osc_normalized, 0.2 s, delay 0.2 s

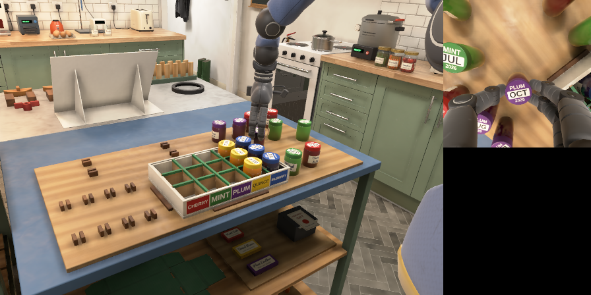R 246 -900 80, 0 0 -100, 23 97 0, 41, tips 0 -32 176, 15 32 178, -15 31 178. Base. Camera 424 172 525, -5 -90 -43, -100 3 5

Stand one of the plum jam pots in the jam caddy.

[0.022, 0.022, 0.186, 0.000, 0.000, 0.000, 0.67, 0.000, 0.000, 0.000, 0.000, -0.006, -0.001, 0.000, 0.000, 0.000, 0.000, 0.000, 0.000]
